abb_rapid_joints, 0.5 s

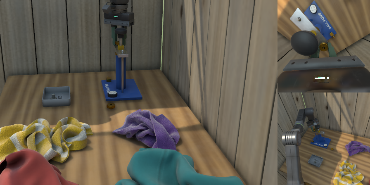R joints -24 56 36 0 89 148, 715 219 188, -1 0 -100, -83 56 1, 27. Torso joints 411. Base. Camera 549 -1298 575, 15 92 -37, 99 -16 2
MoveAbsJ [-23.7,56.1,35.5,0.2,88.5,147.5], vmax, fine, tool0;
g_MoveTo 27.3;
Set_torso [411.0];
Set_base [0.0,0.0,0.0];

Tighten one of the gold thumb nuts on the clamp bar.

MoveAbsJ [-23.6,56.2,35.3,0.1,88.5,84.8], vmax, fine, tool0;
g_MoveTo 42.3;
Set_base [0.0,-0.1,0.0];
